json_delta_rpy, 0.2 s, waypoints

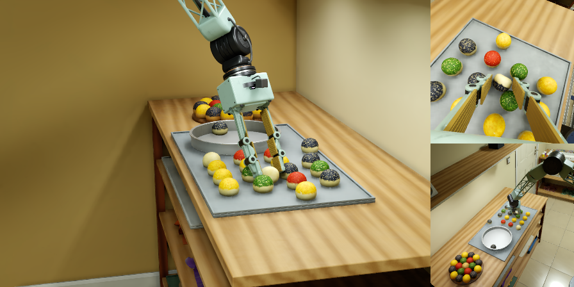R 975 -115 54, 16 -47 -87, -94 -34 0, 56. Base. Camera 521 -1830 630, 18 94 -28, 98 -19 -2

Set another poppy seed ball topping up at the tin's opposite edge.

{"arm": {"position": {"x": 0.0, "y": 0.0, "z": -4.0}, "rotation": {"roll": 0.2, "pitch": -0.6, "yaw": 0.5}, "grip": 0.25}, "base": {"forward": 0.0, "left": -0.2, "turn_left": 0.0}}
